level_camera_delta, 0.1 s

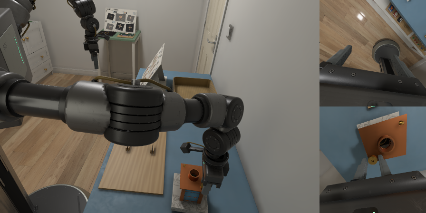R 182 542 369, 0 100 0, 16 0 99, 31. L -342 435 1052, 0 100 0, 40 0 -92, 110. Base. Camera 667, 4 56 83, 100 -7 0

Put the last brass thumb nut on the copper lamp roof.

R500487500500500500508 L500500500 B500500500
